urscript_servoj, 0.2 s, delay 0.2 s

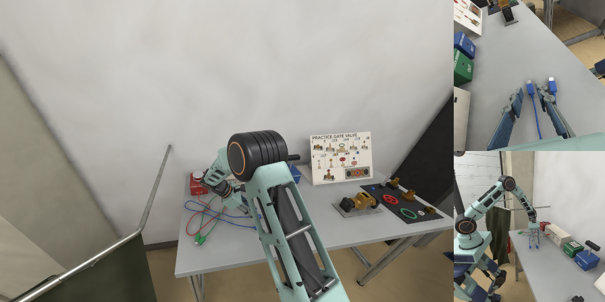R joints -34 46 7 96 -47 70 -35, 488 142 43, 17 -67 -72, -97 -25 0, 34. Torso joints 347. Base. Camera 8 156 657, 83 20 -52, 23 -97 0
servoj([-0.5879, 0.8003, 0.1203, 1.6749, -0.8273, 1.2141, -0.6189])
rq_move(192)
set_torso([0.347])
set_base([0.000, 0.000, 0.0000])

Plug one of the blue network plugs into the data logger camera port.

servoj([-0.5771, 0.8280, 0.1050, 1.7001, -0.8527, 1.1617, -0.5955])
set_base([0.000, 0.000, 0.0001])
